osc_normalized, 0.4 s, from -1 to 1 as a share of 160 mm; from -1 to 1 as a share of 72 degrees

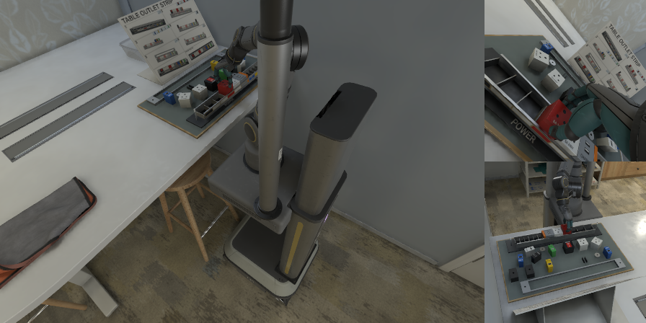R 348 -151 1080, 0 -1 -100, 100 1 0, 40, tips 13 13 104, 17 65 105, 4 65 105. Base. Camera -245 470 1607, 42 -48 -77, -80 -60 -6

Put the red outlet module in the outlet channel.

[-0.005, 0.002, -0.004, 0.000, 0.000, 0.000, 0.38, 0.000, 0.000, 0.000, 0.000, 0.000, 0.000, 0.000, 0.000, 0.000, 0.000, 0.000, 0.000]
